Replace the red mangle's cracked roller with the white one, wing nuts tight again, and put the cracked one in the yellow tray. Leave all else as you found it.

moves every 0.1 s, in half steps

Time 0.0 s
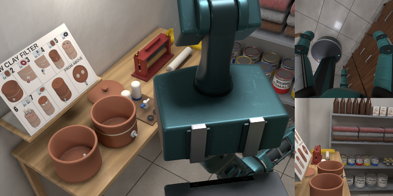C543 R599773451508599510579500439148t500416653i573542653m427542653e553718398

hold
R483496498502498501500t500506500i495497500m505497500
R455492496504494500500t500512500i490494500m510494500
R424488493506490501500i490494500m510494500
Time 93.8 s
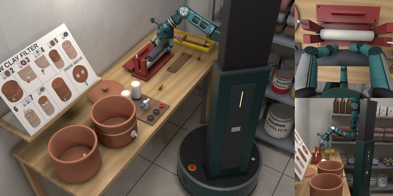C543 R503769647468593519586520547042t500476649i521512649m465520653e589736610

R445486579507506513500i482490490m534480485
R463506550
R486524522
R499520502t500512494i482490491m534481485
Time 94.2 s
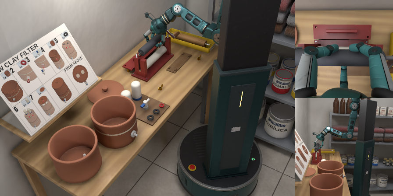C543 R493769661462589524586525545042t500476649i521512649m465520653e582736616

R504506497502500501500
Rt500512495i482490491
Ri482490491
Ri482490491
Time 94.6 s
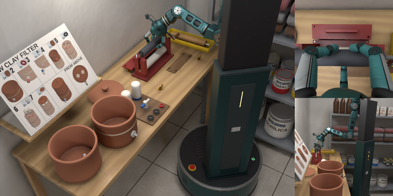C543 R493771661461589524586525546042t500477649i521512649m464521653e582736615

R501506498i482491491
R503516499498502499500i482491491m534481485
R503522499i482491491
R501520498i483491491
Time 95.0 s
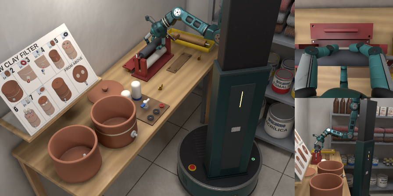C543 R493774661462589524586525545042t500477649i521512649m464521653e583736615

R501522498t500511495i483491492
R501524498i483491492m533481486
R503530499i483492492
R503532499i483492492
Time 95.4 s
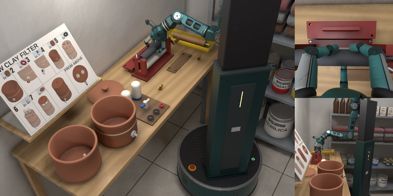C543 R493779661462589524586525545042t500477649i521512649m464521653e583736615

R503526499i483492492
R503516499i483492491
R501506498i483492491
R501500498i483492491
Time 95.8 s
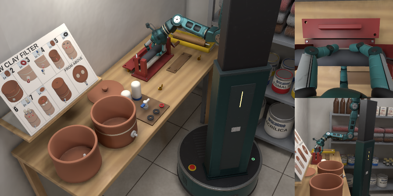C543 R493785661462589524586525545042t500477649i521512649m464521653e583736615

Ri483492492m533482486
Ri483492492m533482486
R500502500500500500500t500508496i487494494m526486490
Rt500503499i495498498m509495498
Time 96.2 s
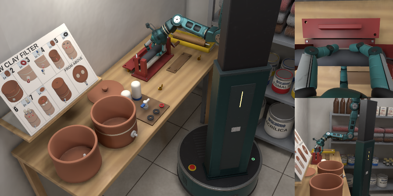C543 R493785661462589524586525545042t500477649i521512649m464521653e583736615

Rt500499500i501500500m499500500
Rt500499500
Rt500498500i501501500m499501500
Rt500498500i502501500m499501500
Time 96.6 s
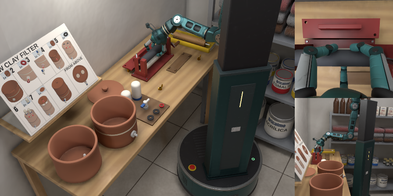C543 R493785661462589525586525545047t500475650i522513649m462522653e583736615

Rt500491501i507504501m496502500
Rt500480502i517510502m491505499
Rt500474502i525515502m488507499
R500498500t500481502i519511502
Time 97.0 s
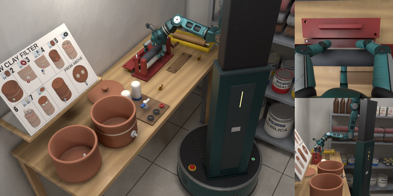C543 R493785661462589524586525545082t500453652i540523652m453527652e583736615

Rt500491501i510506501m496502500
Ri502501500m501500500
Ri499500500m503498500
Rm504498500
R501500498
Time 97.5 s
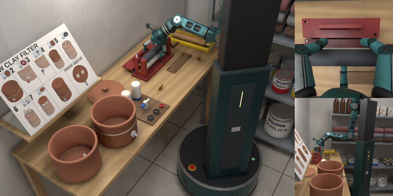C543 R493785661462589524586525545089t500448653i546526652m453527652e583736615

R507504495
R512508491
R516508488
R516504488
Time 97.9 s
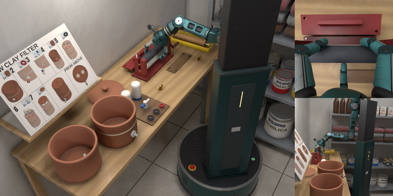C543 R495786659462589524586525545088t500448653i545526652m454526652e585736613

R512494491
R512486491
R516484488i499499500
R519482486
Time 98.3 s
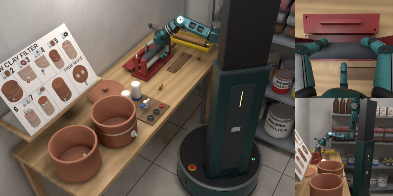C543 R497783658461589525586525545090t500447653i547527652m454526652e588736612

R521472487
R516458488i497498500
R491442504
R461436522496500498500i499500500
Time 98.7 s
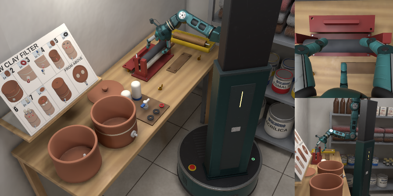C543 R498773657462589524586525545088t500448653i545526652m454526652e589736611

R434456537490500490500
R421484543483500477500
R425502541481498469500
R437508536480498466500
